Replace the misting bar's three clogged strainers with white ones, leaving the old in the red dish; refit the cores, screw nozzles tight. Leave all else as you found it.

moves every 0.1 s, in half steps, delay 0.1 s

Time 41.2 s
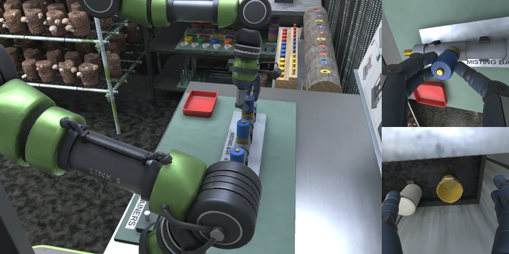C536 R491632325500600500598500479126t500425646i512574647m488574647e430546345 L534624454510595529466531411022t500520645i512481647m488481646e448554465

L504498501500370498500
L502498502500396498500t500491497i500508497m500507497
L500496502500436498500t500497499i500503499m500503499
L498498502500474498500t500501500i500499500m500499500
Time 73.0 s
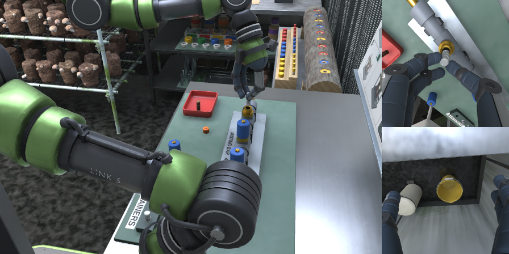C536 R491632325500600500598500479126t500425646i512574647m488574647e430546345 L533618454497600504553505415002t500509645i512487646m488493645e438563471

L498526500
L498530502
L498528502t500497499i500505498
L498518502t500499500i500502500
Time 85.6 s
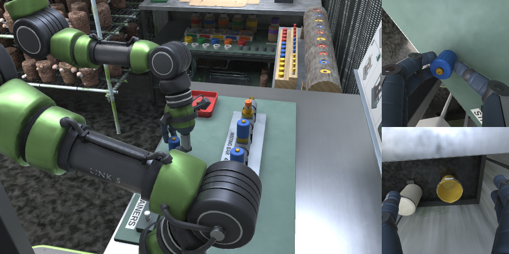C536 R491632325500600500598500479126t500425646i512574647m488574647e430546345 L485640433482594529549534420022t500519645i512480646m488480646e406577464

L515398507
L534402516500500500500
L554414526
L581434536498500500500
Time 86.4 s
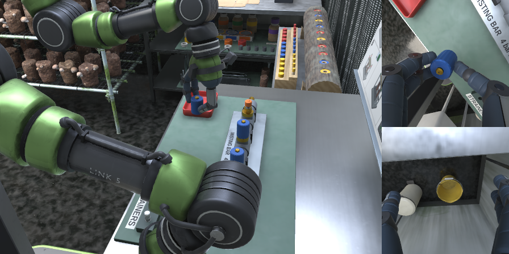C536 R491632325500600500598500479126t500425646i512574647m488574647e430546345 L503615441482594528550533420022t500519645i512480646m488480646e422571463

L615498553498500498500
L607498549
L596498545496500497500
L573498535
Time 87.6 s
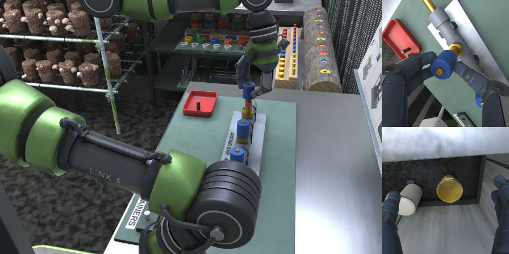C536 R491632325500600500598500479126t500425646i512574647m488574647e429546345 L534615454483595526551531420022t500519645i512480646m488480646e448554465

L496516497
L496528497
L496536499498500498500
L496536499
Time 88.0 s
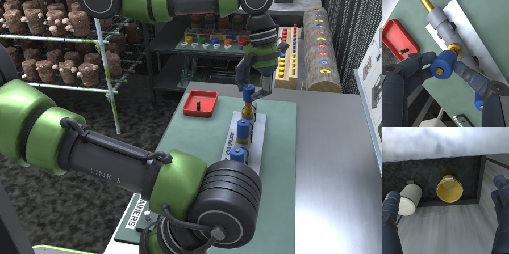C536 R491632325500600500598500479126t500425646i512574647m488574647e430546345 L534617454484595526551531420022t500519645i512480646m488480646e448554465

L496532501
L498524502
L498518502
hold
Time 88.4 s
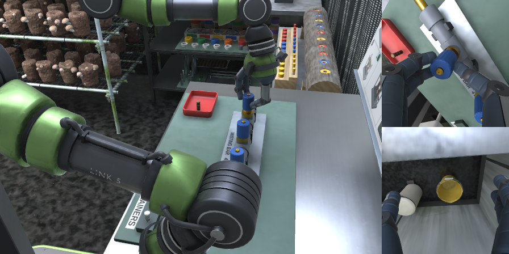C536 R491632325500600500598500479126t500425646i512574647m488574647e430546345 L534623454485595526551530419022t500519645i512480646m488480646e448554465

hold
hold
L496500499500528500500t500489496i500510497m500509497
L494500501500558500500t500488496m500510497
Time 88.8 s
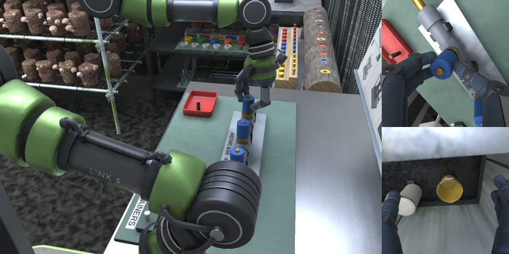C536 R491632325500600500598500479126t500425646i512574647m488574647e430546345 L534624454485595526551530419022t500519645i512480646m488480646e448554465

L490500500500600500500
L487500502500626500500
L487500504500644500500
L489500504500652500500
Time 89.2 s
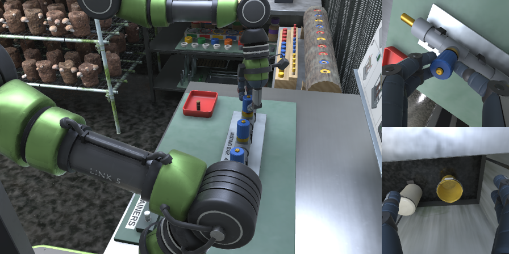C536 R491632325500600500598500479126t500425646i512574647m488574647e430546345 L534624454498595530509530405022t500519645i512480646m488481646e447555465

L489500506500654502500
L490500508500654502500
L492500511500652502500
L494500511502652502500
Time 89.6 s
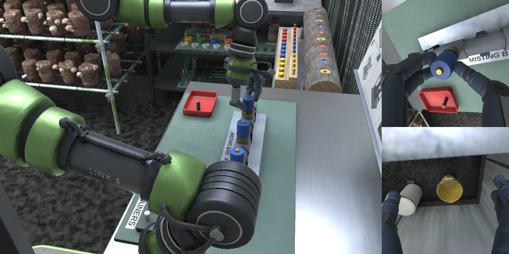C536 R491632325500600500598500479126t500425646i512574647m488574647e430546345 L533624454521595523440531426022t500519645i512480646m488481646e446556466

L498500512502652500500
L500500512502652500500
L502500511502654500500
L504500511502654500500
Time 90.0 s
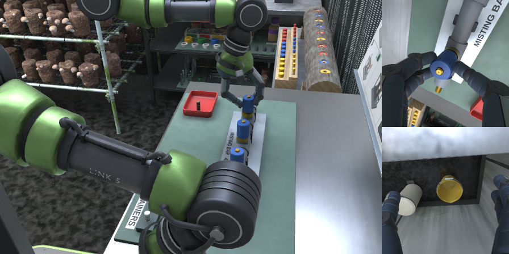C536 R491632325500600500598500479126t500425646i512574647m488574647e430546345 L533625455531595495406531511022t500519645i512480646m488481646e447555466

L505500509502654500500
L507500507502652500500
L508500503502652500500
L508500501502654498500
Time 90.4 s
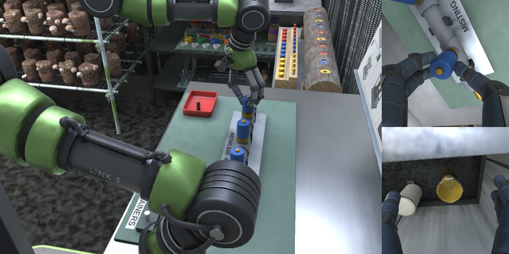C536 R491632325500600500598500479126t500425646i512574647m488574647e430546345 L533625456515595473450531581022t500519645i512480646m488481646e448554467

L506500499502654498500
L507500497500654498500
L505500495500652498500
L505500495500650498500
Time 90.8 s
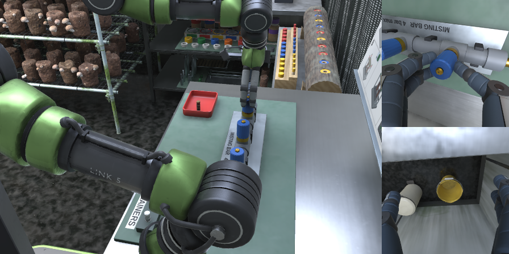C536 R491632325500600500598500479126t500425646i512574647m488574647e430546345 L534625456488595472532531590022t500519645i512480646m488481646e450552466

L503500494501630496500
L501500496500604498500t500491497i500508498m500507498
L498498498498564498500t500497499i500503499m500503499
L496498501496526499500t500501500i500499500m500499500
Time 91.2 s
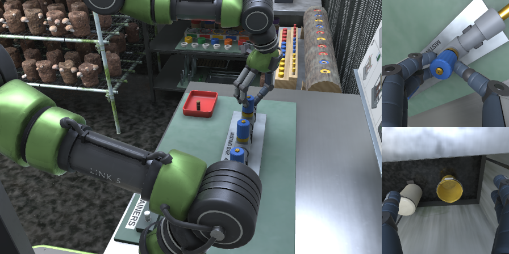C536 R491632325500600500598500479126t500425646i512574647m488574647e430546345 L535625455472595489586530541022t500519645i512480646m488481646e450552465

L495498503496482499500t500502500i500498500m500498500
L493498505498446500500t500503500i500497500m500497500
L493498505500406500500t500504500i500496500m500496500
L491498507500376500500t500505500m500496500
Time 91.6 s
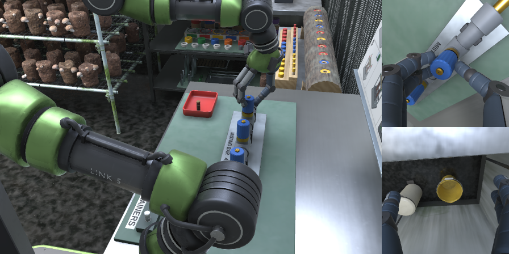C536 R491632325500600500598500479126t500425646i512574647m488574647e430546345 L535625455472595487587531540027t500522645i512477647m488478646e449553466

L491496505500356500500t500505500
L491496505500348500500t500503500
L491498503500348500500t500501500
L491498503502348500500
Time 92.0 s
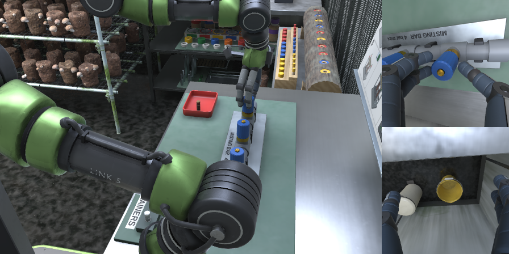C536 R491632325500600500598500479126t500425646i512574647m488574647e429546345 L534625456489595471534531589036t500527645i512474647m488475646e448554466

L492498501502348500500
L492498499502348500500
L490498496500348500500
L493498495500348500500
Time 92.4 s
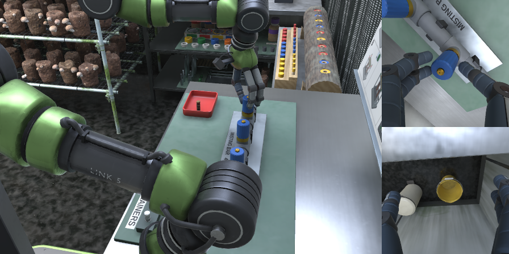C536 R491632325500600500598500479126t500425646i512574647m488574647e430546345 L534625456516595473452531582036t500528645i512474647m488474646e447555466

L493498495500348500500
L495498495500348500500
L497498495500348502500
L499498496500348502500
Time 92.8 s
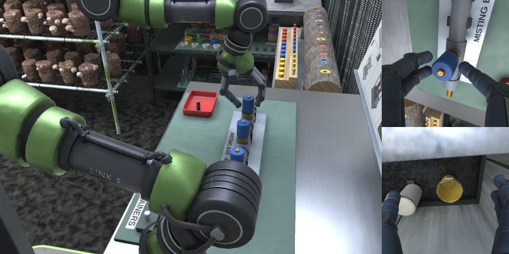C536 R491632325500600500598500479126t500425646i512574647m488574647e430546345 L533625455532595496406532514036t500528645i512474647m488474646e446555466

L501498496498348500500
L499498496500346500500
L501498496498346500500
L501496496498348500500
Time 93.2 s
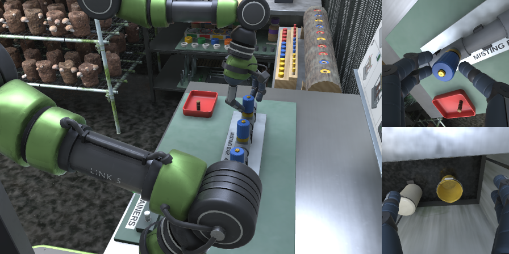C536 R491632325500600500598500479126t500425646i512574647m488574647e430546345 L534625455523595522431532435036t500528645i512474647m488474646e447554465

L502498498498348500500
L502498500500352500500t500496500i500504500m500504500
L502498500500370500500t500490500i500505500
L502496500500396498500t500496500i500505500m500504500
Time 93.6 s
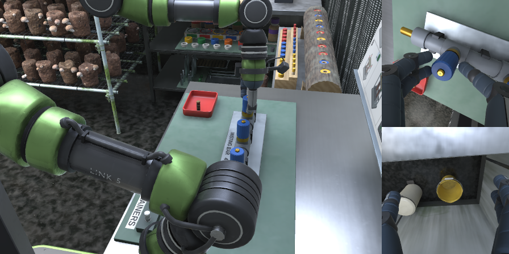C536 R491632325500600500598500479126t500425646i512574647m488574647e430546345 L534625454497595531507531405035t500527645i512475647m488475646e449553465

L500498500498436498500i500505500m500504500
L498498502t500502500i500505500m500504500
Lt500499500i500501500m500501500
Lt500494499i500503499m500503499
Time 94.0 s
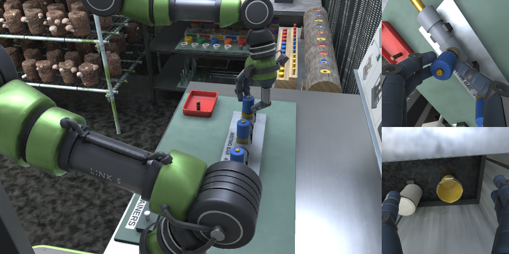C536 R491632325500600500598500479126t500425646i512574647m488574647e430546345 L534625454484595526550531419026t500523645i512480647m488479647e449553465

Lt500489497i500507498m500507498
Lt500486495i500509496m500509497
Lt500492497i500506498m500506498
Lt500492498i500507498m500507498
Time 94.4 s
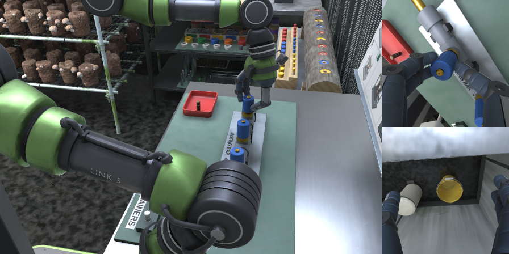C536 R491632325500600500598500479126t500425646i512574647m488574647e430546345 L534625454484595526550531419023t500520645i512481647m488480646e449553465

L494496501t500492498i500508498
hold
hold
Lt500490497m500508498
